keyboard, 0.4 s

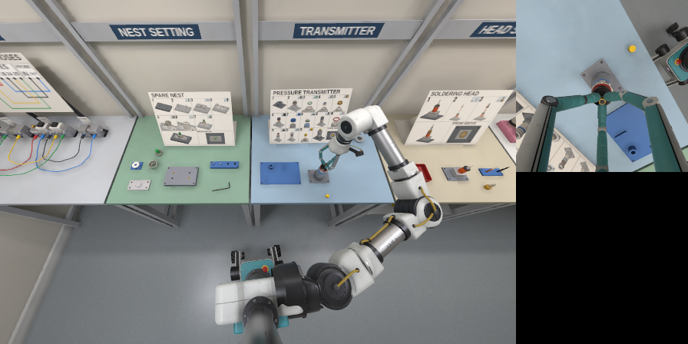R 327 782 430, 0 100 0, -91 0 -42, 7, tips 0 -9 199, 9 5 199, -9 6 199. Base. Camera 1778, 0 90 45, 100 1 0

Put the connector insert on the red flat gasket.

> d1 f5 s1 k1 x7
